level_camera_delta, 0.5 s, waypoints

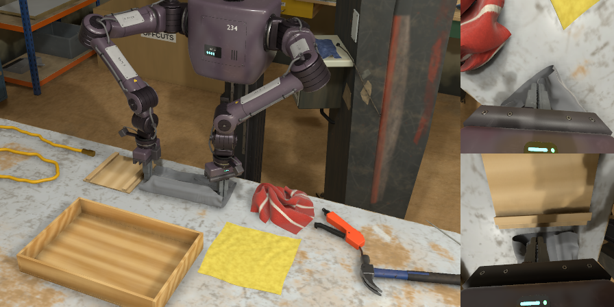R -240 1082 1596, 0 100 0, 34 0 94, 2. L 11 1091 1513, -1 100 0, -89 -1 -45, 3. Base. Camera 1114, 2 53 85, 100 -3 0

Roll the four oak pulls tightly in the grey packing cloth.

R497503501500500501518 L503502500500500499513
